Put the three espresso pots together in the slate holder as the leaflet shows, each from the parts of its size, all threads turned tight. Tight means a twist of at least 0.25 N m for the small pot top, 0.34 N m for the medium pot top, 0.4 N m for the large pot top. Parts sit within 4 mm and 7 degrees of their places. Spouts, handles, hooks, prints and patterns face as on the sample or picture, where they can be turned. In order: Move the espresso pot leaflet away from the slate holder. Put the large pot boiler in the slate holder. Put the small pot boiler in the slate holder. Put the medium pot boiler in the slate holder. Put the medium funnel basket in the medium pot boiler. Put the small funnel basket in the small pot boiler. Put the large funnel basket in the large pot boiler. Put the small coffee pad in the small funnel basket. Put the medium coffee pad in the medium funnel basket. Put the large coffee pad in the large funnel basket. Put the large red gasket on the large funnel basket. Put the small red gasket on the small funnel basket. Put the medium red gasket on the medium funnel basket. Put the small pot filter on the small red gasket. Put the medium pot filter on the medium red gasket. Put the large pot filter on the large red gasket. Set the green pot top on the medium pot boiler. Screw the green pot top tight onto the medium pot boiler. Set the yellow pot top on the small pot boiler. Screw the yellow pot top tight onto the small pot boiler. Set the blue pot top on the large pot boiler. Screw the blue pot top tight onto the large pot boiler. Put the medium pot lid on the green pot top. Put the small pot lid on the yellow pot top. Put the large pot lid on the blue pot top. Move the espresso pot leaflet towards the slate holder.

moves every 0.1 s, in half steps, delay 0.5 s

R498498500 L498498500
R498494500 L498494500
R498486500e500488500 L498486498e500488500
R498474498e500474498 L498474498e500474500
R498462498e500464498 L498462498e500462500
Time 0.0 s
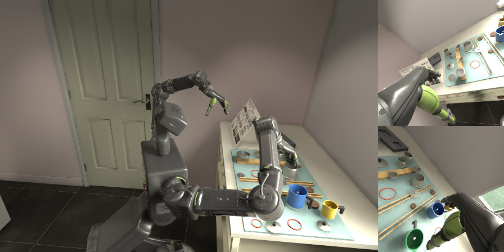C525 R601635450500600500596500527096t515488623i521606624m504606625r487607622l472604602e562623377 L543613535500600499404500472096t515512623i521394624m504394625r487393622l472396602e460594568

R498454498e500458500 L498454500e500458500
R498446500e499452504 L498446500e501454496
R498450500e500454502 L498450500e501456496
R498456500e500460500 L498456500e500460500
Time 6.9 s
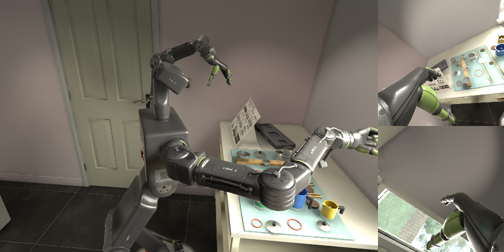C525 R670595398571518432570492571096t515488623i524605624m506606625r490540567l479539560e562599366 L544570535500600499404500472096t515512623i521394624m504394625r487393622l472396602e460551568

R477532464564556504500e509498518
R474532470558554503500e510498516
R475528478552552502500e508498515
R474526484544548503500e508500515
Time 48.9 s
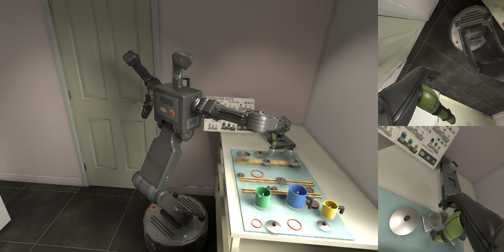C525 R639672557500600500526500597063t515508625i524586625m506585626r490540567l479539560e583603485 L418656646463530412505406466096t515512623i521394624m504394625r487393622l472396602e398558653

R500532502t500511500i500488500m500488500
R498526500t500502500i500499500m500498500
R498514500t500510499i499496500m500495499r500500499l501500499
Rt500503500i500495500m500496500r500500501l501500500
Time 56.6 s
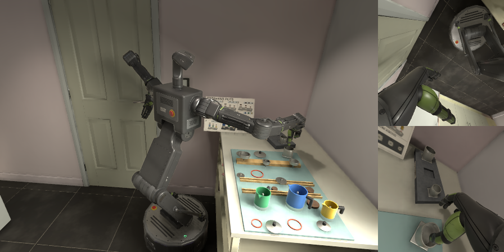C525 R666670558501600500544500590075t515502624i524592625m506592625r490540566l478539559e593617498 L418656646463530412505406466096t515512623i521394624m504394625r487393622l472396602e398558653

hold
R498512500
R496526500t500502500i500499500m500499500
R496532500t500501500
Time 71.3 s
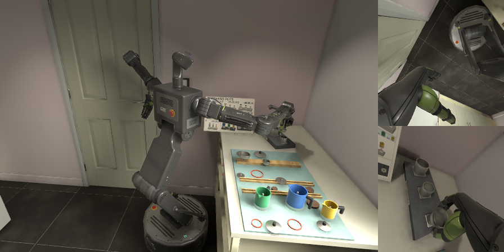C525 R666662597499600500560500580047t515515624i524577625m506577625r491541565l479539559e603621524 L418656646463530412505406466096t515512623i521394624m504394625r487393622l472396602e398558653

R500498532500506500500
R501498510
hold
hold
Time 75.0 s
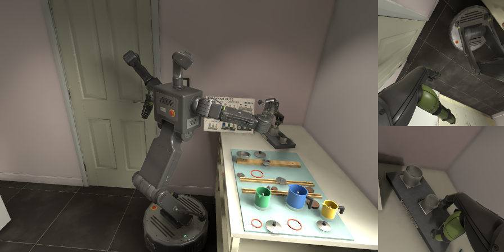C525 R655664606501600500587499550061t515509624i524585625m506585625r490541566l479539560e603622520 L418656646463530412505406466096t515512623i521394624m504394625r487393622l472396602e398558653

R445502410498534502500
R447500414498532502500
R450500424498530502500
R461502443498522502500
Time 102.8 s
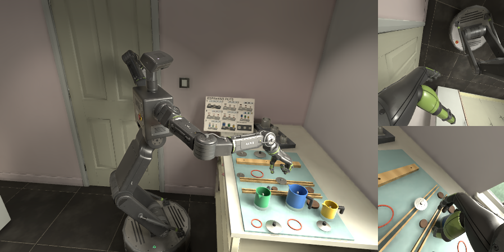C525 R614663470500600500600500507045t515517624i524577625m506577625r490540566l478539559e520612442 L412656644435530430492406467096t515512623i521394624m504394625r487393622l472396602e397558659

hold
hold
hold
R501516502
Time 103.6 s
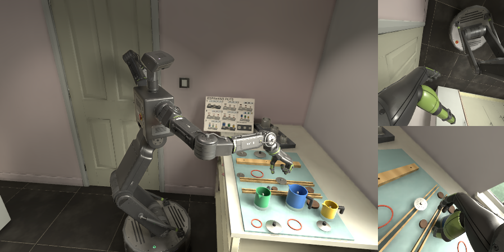C525 R615663471500600500600500507045t515517624i524577625m506577625r490540566l478539559e520611442 L413656645435530430492406467096t515512623i521394624m504394625r487393622l472396602e397558659

R499544503
R499520503
hold
hold
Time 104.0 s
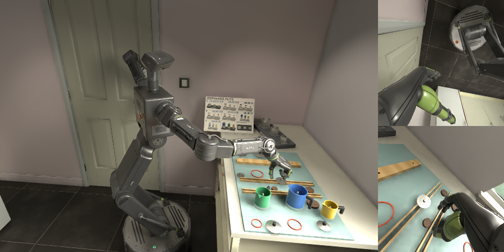C525 R615675472500600500600500508045t515517624i524577625m506577625r490540566l478539559e522614443 L413656645435530430492406467096t515512623i521394624m504394625r487393622l472396602e397558659

hold
hold
hold
hold
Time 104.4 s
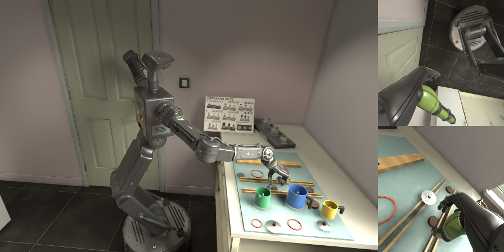C525 R616681472500600500600500508045t515517624i524577625m506577625r490540566l478539559e522616443 L413656645435530430492406467096t515512623i521394624m504394625r487393622l472396602e397558659

hold
R495510498
R494522496t500501500
R495524498t500505500i500497500m500498500r500500499
R498522501i500495500m500495500
R498520501t500505500i500495500m500490500
R498518501t500504500i500495500m500495500
R500510500t500504500i500495500m500495500
Rt500504500i500496500
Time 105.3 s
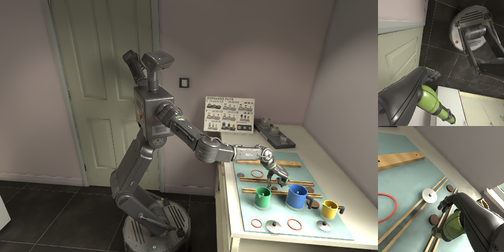C525 R615685471500600500600500508045t515517624i524577625m506577625r490540566l478539559e522616443 L413656645435530430492406467096t515512623i521394624m504394625r487393622l472396602e397558659

Rt500502500i500499500
R499498503t500506499i500497499m500496499r500500499l501500499
Rt501510497i500494498m500495498r500500497l501500497
Rt501511497m500495498
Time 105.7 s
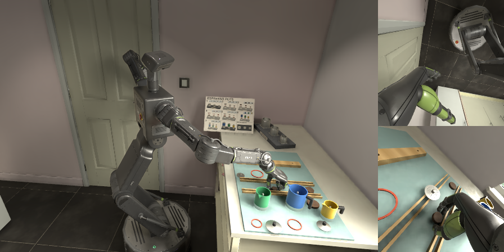C525 R615689471500600500600500508032t515523624i523570625m506569625r490540566l478539559e523618444 L413656645435530430492406467096t515512623i521394624m504394625r487393622l472396602e397558659

R498494501i499494499m500495499r500500497l501500497
R498480501r500500497
R501460502l500500498
R507446514500502500500r500500497l500500498
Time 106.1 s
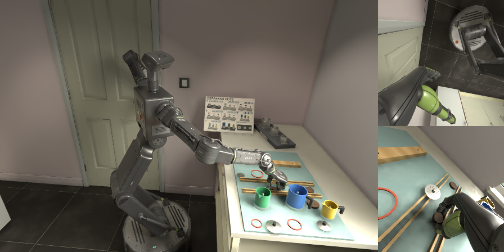C525 R615689471500600500600500508026t515526624i524567625m506566625r490540565l479539559e523618444 L413656645435530430492406467096t515512623i521394624m504394625r487393622l472396602e397558659

R514442529500508500500t500508499i499495499m500497499l500500498
R525450554500516500500t500507499i499496499r500501497l500501498
R537462575500522500500t500506499m500498499
R543470588500524500500t501504499i500497499m500499499l500501499
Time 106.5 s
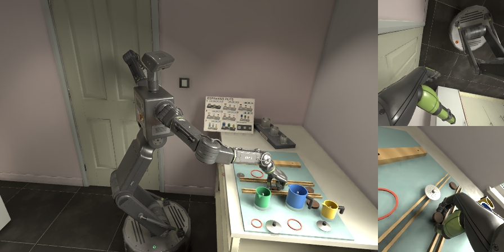C525 R615687471500600500600500508024t515527624i524567625m506565625r490540561l479539555e522617443 L413656645435530430492406467096t515512623i521394624m504394625r487393622l472396602e397558659

R547472591498526501500t501503499i500498499r499502500l500501500e566528571
R543474588498526501500t500502500i500499500r499501502l500500502
R538474582500522500500t500503499i499498500m500499500r500500503
R528482560500516500500t500507498i499496499m500498499r500500501
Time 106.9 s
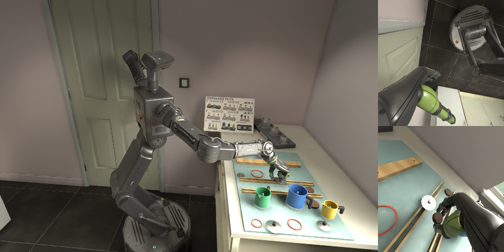C525 R619676480500600500600500500024t515527624i524567625m506565625r491540558l479540553e528620448 L413656645435530430492406467096t515512623i521394624m504394625r487393622l472396602e397558659

R518486538499512498500r500501499l500500499
R506492517t501507499m500497499
R500496504t501509498i499494499m500496499r500501498l500501498
Rt501510498r500501498
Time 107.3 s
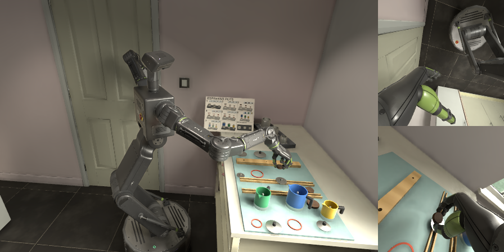C525 R629670499500600500598500481025t515526624i524567625m506565625r490542559l478541553e542625464 L413656645435530430492406467096t515512623i521394624m504394625r487393622l472396602e397558659

Rm500496499
Rt501509498l501500499
Rt501508498i500495499m500497499r500500499
Rt501506499i500496499m500498500
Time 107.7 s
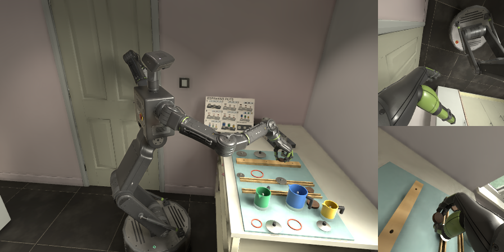C525 R633668507500600500596500473024t515527624i524567625m506565624r490542558l478541553e545625470 L413656645435530430492406467096t515512623i521394624m504394625r487393622l472396602e397558659

R497500499t501505499i499497499
Rt501504499r500499501l500500501
Rt501503499m500499499r500499502l500499502
Rt500503500i500498500r500499503l500499503
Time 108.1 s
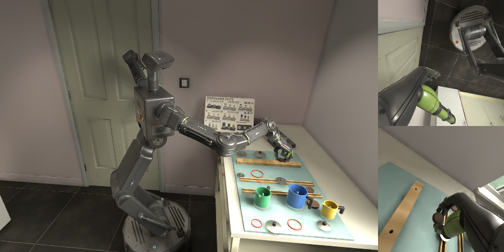C525 R633668507500600500596500474024t515527624i524567625m506565625r490543557l478541551e545625470 L413656645435530430492406467096t515512623i521394624m504394625r487393622l472396602e397558659

Rt500505500i500497500r500499503
Rt500508498i500496499m500498499r500500501 B503500504
Rr500501499l501501499 B512499516
Rt501505499i499497499m500498500 B525497532
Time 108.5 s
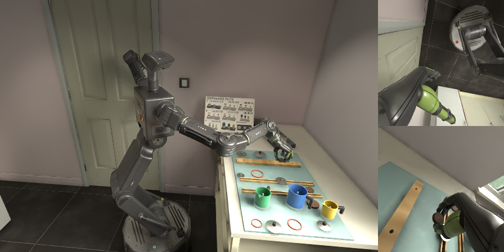C525 R633668507500600500596500474025t516526624i523567625m506565625r490542557l478541552e545626470 L413656645435530430492406467096t515512623i521394624m504394625r487393622l472396602e397558659

Rt501503499m500499500 B537497547
Rt501506499i499496499m500497499 B546497558
R508504505m500498499 B550497564
B550497565
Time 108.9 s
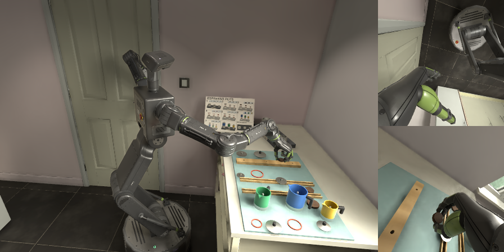C525 R635668511501600500597499476024t515527624i524567625m506565625r490542559l478541554e549626473 L412656644436530429493406467096t515512623i521394624m504394625r487393622l472396602e397558659

Rr499500499 B546497560
B539497550
B528498537
B516499521
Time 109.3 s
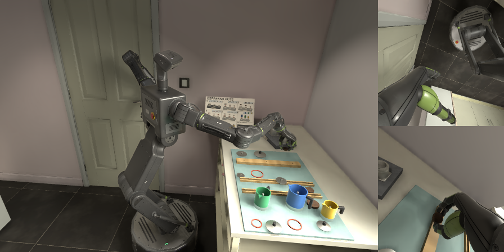C525 R658669550500600500600500492025t516526624i523567625m506565625r490542559l479541553e579626499 L416656645449530419499406466096t515512623i521394624m504394625r487393622l472396602e398558656

hold
hold
hold
hold
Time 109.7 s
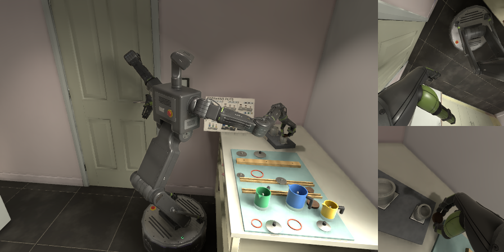C525 R673669591500600500600500508025t516527624i523567625m506565625r490542558l479541553e602625525 L419656646462529412504406467096t515512623i521394624m504394625r487393622l472396602e399557653

hold
Rt500505499m500498500
hold
hold
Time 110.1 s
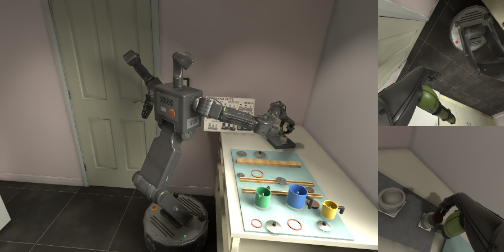C525 R672668592501600500600499509025t516527624i523567625m506565625r490542558l479541553e603625527 L418656645463530412504406466096t515512623i521394624m504394625r487393622l472396602e399557653

hold
Rt500504499i500497499m500499499r500500501l500499501
R498502500r500499501
R498512500m500499500r500499501
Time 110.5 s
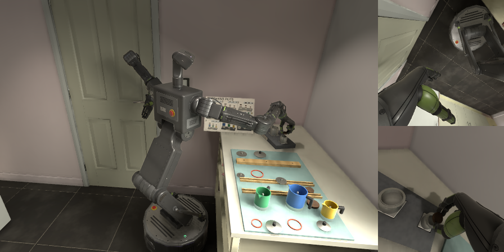C525 R673668593500600500600500509025t515526624i523567625m506565625r490542558l479541553e604626528 L419656646463530412505406467096t515512623i521394624m504394625r487393622l472396602e399558654

R498518500t501506499i499496500m500498500
R498516498t501509498i499495499m500496499r500501499l501501499
R498514498r500501498
R498514498t501507499m500497499l500501498
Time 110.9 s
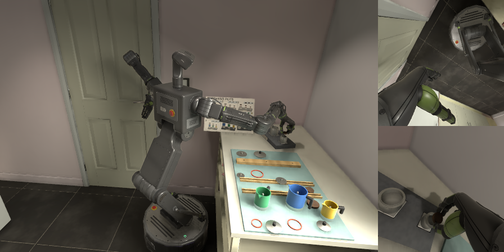C525 R673668593500600500600500509025t515526624i524567625m506565625r490542559l478541553e604626528 L418656646463530412504406466096t515512623i521394624m504394625r487393622l472396602e399558654

R498510498t501505499i500497499m500498499l500500499
hold
Rt500504499m500499500r500500501l501499502
Rr500499502
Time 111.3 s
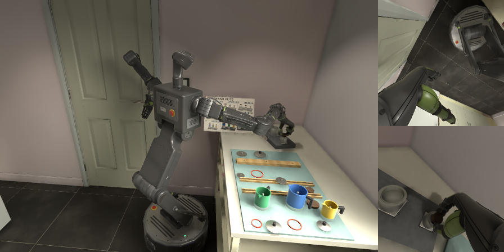C525 R673672593500600500600500509024t515527624i524567625m506565625r490542558l479541553e603627528 L419656646463530412504406466096t515512623i521394624m504394625r487393622l472396602e399558654

Rt500505499
Rt500503500i499498500
Rt500501500i500499500m500500499r500501499l500500499
R500500500t500498500i500502500m500502500
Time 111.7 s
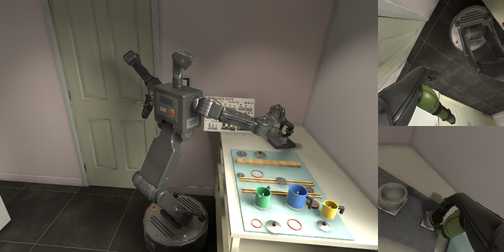C525 R673674593500600500600500509025t515526624i524567625m506565625r490542558l478541552e603628528 L418656646463530412504406466096t515512623i521394624m504394625r487393622l472396602e399558654

Rt500496500i500504500m500504500
Rt500495500i500505500m500505501r500500499
Rt500497500
Rm500505501
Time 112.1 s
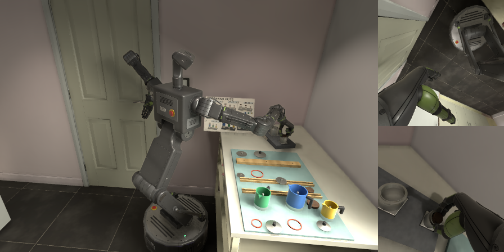C525 R673674593500600500600500509025t515526624i524567625m506565625r490542559l479540554e603628528 L418656646463530412504406466096t515512623i521394624m504394625r487393622l472396602e399558654

Rr500498503l500499503
Rm500503500r500497504l500499504
R498496498i500501500r500499506l500499503
Rt500497500i500503500m500503500l501500502
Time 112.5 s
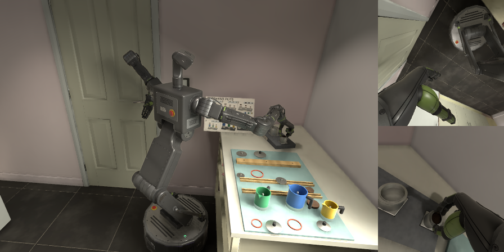C525 R673674593500600500600500509035t515521624i524572625m506569625r490542558l478540553e603628528 L418656646463530412504406466096t515512623i521394624m504394625r487393622l472396602e399558654

R498492498m500503500r500501503l501500502
R498484498r500500502
R500470496l500500502
R499462482t500492500i500508500m500508500r500500501
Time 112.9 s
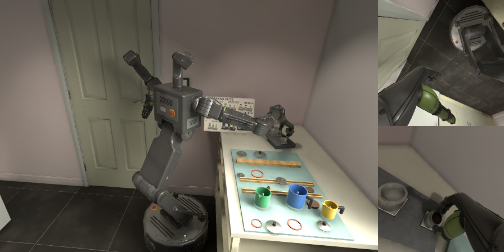C525 R673674593500600500600500509037t515521624i524573625m506573625r490540562l478539556e603628528 L418656646463530412504406466096t515512623i521394624m504394625r487393622l472396602e399558654

R495464458
R491474435
R489494415
R488508403
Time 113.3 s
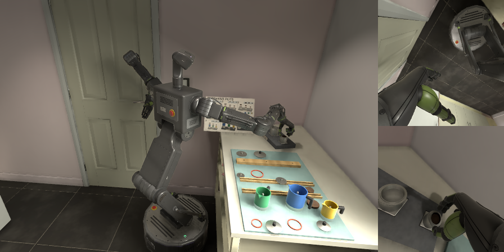C525 R673671593500600500600500509042t515518624i524575625m506576625r490540565l479539558e603627528 L418656646463530412504406466096t515512623i521394624m504394625r487393622l472396602e399558654

R490512399
R490512399
R488512399
R488512399
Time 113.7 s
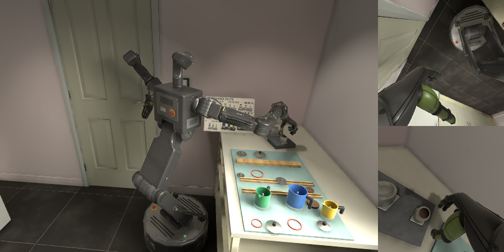C525 R671666580501600500600499509057t515511624i524583625m506583625r490540566l478539559e601623516 L418656646463530412504406466096t515512623i521394624m504394625r487393622l472396602e399558654

R488510399
R488512399
R488512399
R488512399
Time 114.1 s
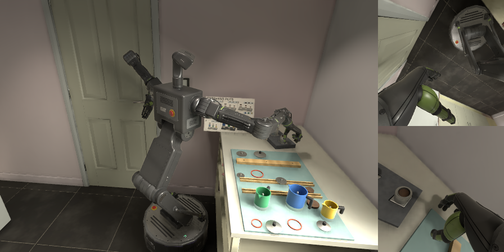C525 R669670557501600500600499509058t515511624i524583625m506583625r490540566l478539559e593616498 L418656646463530412504406466096t515512623i521394624m504394625r487393622l472396602e399558654

R490512400e466458471
R490512400e468470475
R490512399e472472480
R490512398
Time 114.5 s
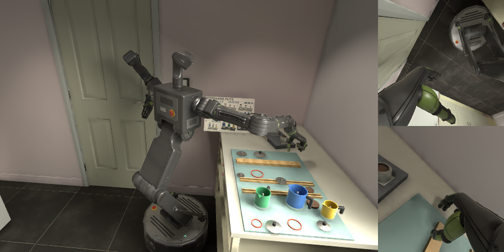C525 R666673535500600500600500509058t515511624i524583625m506583625r490540566l478539559e584605486 L418656646463530412504406466096t515512623i521394624m504394625r487393622l472396602e399558654

R490512399
R490510400
R490510400
R490512402
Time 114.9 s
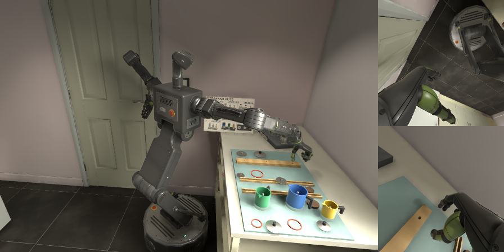C525 R664676512500600500600500509058t515511624i524583625m506583625r490540566l478539559e577596480 L418656646463530412504406466096t515512623i521394624m504394625r487393622l472396602e399558654

R492510406
R494508422
R494506446
R496502470498500500500
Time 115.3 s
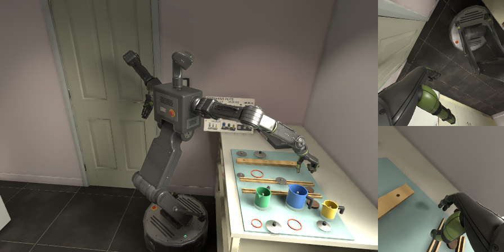C525 R661679489500600500600500509058t515511624i524583625m506583625r490540566l478539559e572594477 L418656646463530412504406466096t515512623i521394624m504394625r487393622l472396602e399558654

R499498488
hold
R500498504
hold
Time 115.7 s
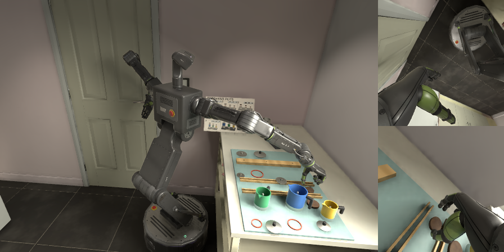C525 R660681472500600501600500509058t515511624i524583625m506583625r490540566l478539559e569599474 L418656645463530412504406466096t515512623i521394624m504394625r487393622l472396602e399558654

hold
hold
R500496506
hold
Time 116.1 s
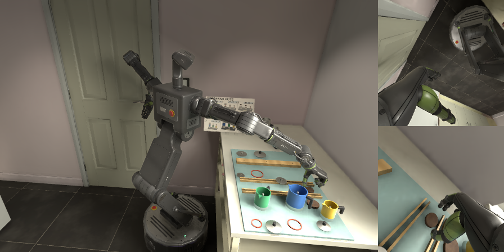C525 R659681470500600500600500509058t515511624i524583625m506583625r490540566l478539559e569600474 L418656646463530412504406466096t515512623i521394624m504394625r487393622l472396602e399558654

hold
hold
R498510504
R496524504t500501500i499499500m500498500
R496526504
